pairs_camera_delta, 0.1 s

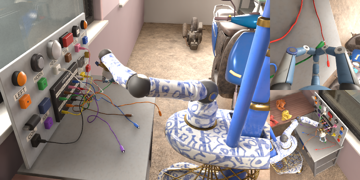R -136 -55 1416, 4 47 88, 90 -40 16, 0, tips 0 -6 133, 8 5 130, -6 7 133. Base. Camera 742, 1 -86 -51

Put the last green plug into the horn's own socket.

position x=+38 y=-33 z=-11 rotation rx=-2.0 ry=-5.9 rz=-3.8 grip=-1 thumb thumb_x=+0 thumb_y=+7 thumb_z=-5 index index_x=-3 index_y=-2 index_z=-2 middle middle_x=+9 middle_y=-9 middle_z=-7 | base forward=+0 left=+0 turn_left=+0.0
